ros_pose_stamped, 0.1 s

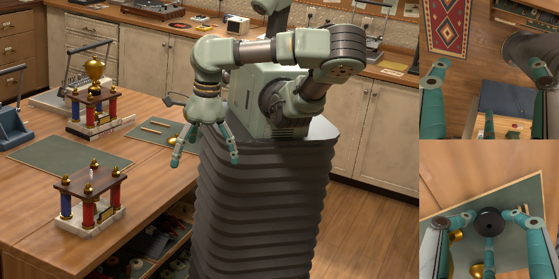R -28 -704 29, 0 0 -100, -1 100 0, 51, tips 0 -34 146, 28 17 146, -29 16 146. L 326 363 456, 0 0 -100, 0 -100 0, 142, tips 0 82 147, 71 -41 147, -71 -41 147. Base. Camera 664 1471 1019, -28 -87 -41, -96 27 9
right_pose: {position: {x: -0.0277, y: -0.7042, z: 0.0291}, orientation: {x: 0.004, y: -1.000, z: 0.000, w: 0.000}}
right_gripper: {position: 0.0506}
right_thumb: {thumb_x: 0.0000, thumb_y: -0.0337, thumb_z: 0.1462}
right_index: {index_x: 0.0284, index_y: 0.0165, index_z: 0.1463}
right_middle: {middle_x: -0.0289, middle_y: 0.0164, middle_z: 0.1461}
left_pose: {position: {x: 0.3265, y: 0.3626, z: 0.4555}, orientation: {x: 1.000, y: 0.000, z: -0.001, w: 0.000}}
left_gripper: {position: 0.1421}
left_thumb: {thumb_x: 0.0000, thumb_y: 0.0820, thumb_z: 0.1466}
left_index: {index_x: 0.0711, index_y: -0.0410, index_z: 0.1465}
left_middle: {middle_x: -0.0711, middle_y: -0.0410, middle_z: 0.1465}
base: {forward: 0.0000, left: 0.0000, turn_left: 0.000}

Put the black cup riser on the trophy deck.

right_pose: {position: {x: -0.0276, y: -0.7043, z: 0.0286}, orientation: {x: 0.004, y: -1.000, z: 0.000, w: 0.000}}
right_gripper: {position: 0.0315}
right_thumb: {thumb_x: 0.0000, thumb_y: -0.0052, thumb_z: 0.1337}
right_index: {index_x: -0.0055, index_y: -0.0030, index_z: 0.1263}
right_middle: {middle_x: 0.0051, middle_y: -0.0032, middle_z: 0.1266}
left_pose: {position: {x: 0.3263, y: 0.3627, z: 0.4556}, orientation: {x: 1.000, y: 0.000, z: -0.001, w: 0.001}}
